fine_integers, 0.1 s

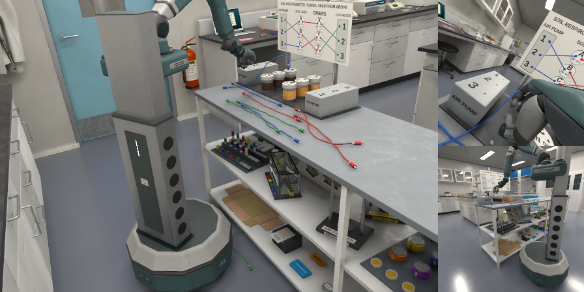R 658 -80 934, 32 11 -94, 89 -38 26, 10, tips 18 30 106, 17 65 108, 6 44 74. Base. Camera -1040 -1136 1437, 71 55 -44, 58 -81 -8
65759,-7959,93386,24893,16966,5101,957,1808,2975,10633,1749,6492,10825,645,4371,7387,0,0,0

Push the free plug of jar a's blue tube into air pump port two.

64709,-3617,92527,23130,19340,3286,949,1870,2974,10589,1744,6483,10818,643,4370,7365,1,0,2
